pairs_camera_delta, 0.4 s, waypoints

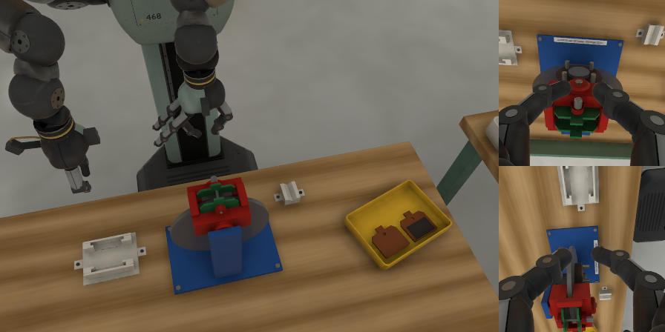R -322 23 853, 0 57 82, -22 -80 56, 18, tips 0 -19 145, 23 101 131, 0 17 147, -23 103 129. L -94 -78 944, -1 59 81, 98 -17 14, 20, tips 0 20 144, 23 -102 130, 0 -18 147, -23 -103 129. Base. Camera 1078, 1 -57 -82

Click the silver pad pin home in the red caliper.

R: position x=+0 y=+0 z=+0 rotation rx=+0.0 ry=-0.1 rz=+0.0 thumb thumb_x=+0 thumb_y=-1 thumb_z=+0 index index_x=+0 index_y=+2 index_z=-2 middle middle_x=+0 middle_y=+0 middle_z=+0 ring ring_x=+0 ring_y=+0 ring_z=+0 | L: position x=-5 y=-28 z=-1 rotation rx=+0.4 ry=+0.0 rz=+0.0 grip=+1 thumb thumb_x=+0 thumb_y=+0 thumb_z=+0 index index_x=+0 index_y=+0 index_z=+0 middle middle_x=+0 middle_y=+0 middle_z=+0 ring ring_x=+0 ring_y=+1 ring_z=+1 | base forward=+0 left=+0 turn_left=+0.0
